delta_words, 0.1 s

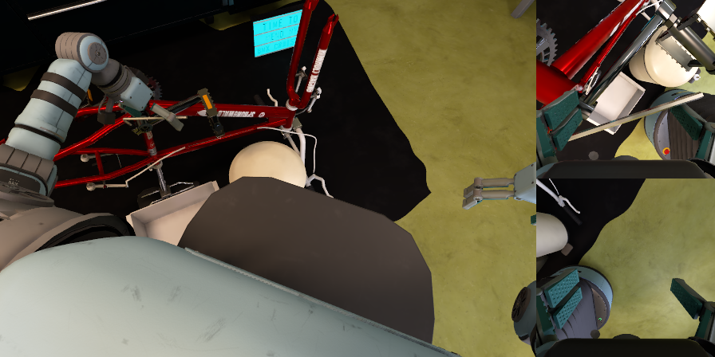R 475 563 197, 0 100 0, 94 0 -35, 120. L -266 579 439, 24 96 11, 86 -16 -48, 120. Camera 1192, 0 90 43, 100 0 0

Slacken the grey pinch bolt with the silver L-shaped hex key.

R right 0 L tipnear 1 ccw 4
